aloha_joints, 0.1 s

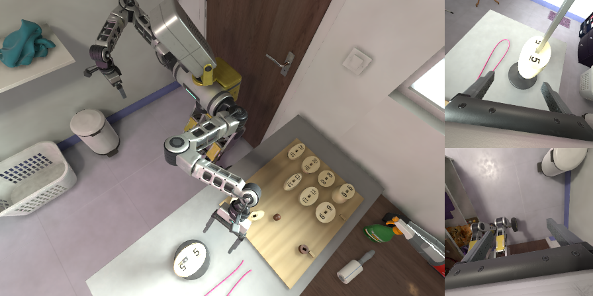R joints -11 112 19 124 -68 84 -142, 327 -332 962, 0 0 -100, 0 -100 0, 110. L joints 103 -3 81 112 119 98 -93, 403 532 1028, 69 15 -71, 21 -98 0, 97. Torso joints 327. Base. Camera 477 542 1827, -35 -30 -89, -75 66 8
[1.800, -0.058, 1.419, 1.951, 2.083, 1.715, -1.628, 0.88, -0.186, 1.959, 0.329, 2.160, -1.183, 1.463, -2.473, 1.00, 0.327, 0.000, 0.000, 0.000]

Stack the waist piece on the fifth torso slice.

[1.776, -0.037, 1.389, 2.092, 2.074, 1.642, -1.560, 0.88, -0.186, 1.960, 0.329, 2.160, -1.183, 1.463, -2.473, 1.00, 0.327, 0.000, 0.000, 0.000]
